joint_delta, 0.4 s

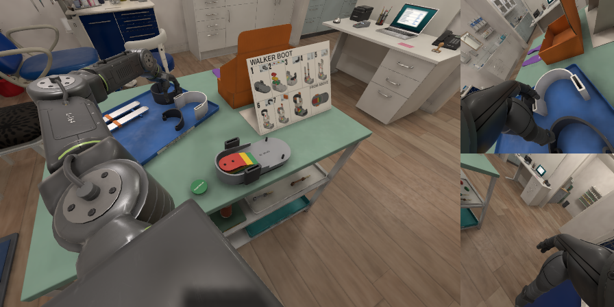R joints 44 111 -49 120 91 -44 18, 406 -451 192, 0 0 -100, 100 2 0, 81, tips 13 -11 103, 20 89 104, 5 90 105, -9 33 55, -18 32 50. L joints 99 95 -106 60 99 -47 -10, 388 740 122, 0 0 -100, -89 -46 0, 62, tips 13 -2 105, 20 -77 105, 5 -77 105, -8 -34 55, -18 -33 50. Torso joints 720. Base. Head 48 49. Camera 104 59 547, 44 49 -76, 74 -67 0

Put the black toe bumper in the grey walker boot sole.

Rt500500500r500500500l500500500 L440495470519385576762465t500482500i500519500m500519500r500500500l500500500 B500500500 E499500
